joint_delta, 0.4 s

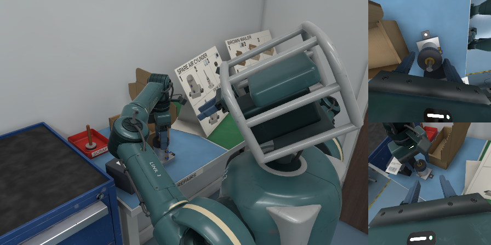R joints 79 79 -48 133 -87 65 21, 416 -213 1027, 63 47 -61, 60 -80 -1, 49. L joints 108 -10 -97 51 -70 94 121, 499 -96 935, 0 1 -100, -86 50 0, 71. Torso joints 253. Base. Camera -176 521 1493, 60 -65 -47, -73 -68 1

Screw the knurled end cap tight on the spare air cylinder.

L500500500499500501500462 B500500500
